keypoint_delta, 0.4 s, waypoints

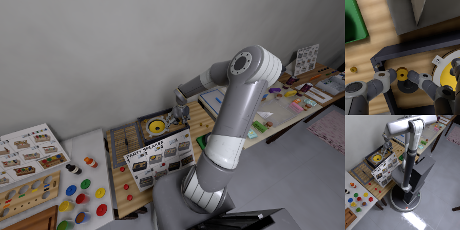R 56 737 546, 1 100 1, -99 1 -11, 19, tips 0 -23 175, 30 99 175, 0 19 178, -30 94 176. Base. Camera 939, 0 77 64, 100 0 0

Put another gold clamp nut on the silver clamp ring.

R420504481483500499512499501t500511496i500500500m500483493r500500500 B500500500
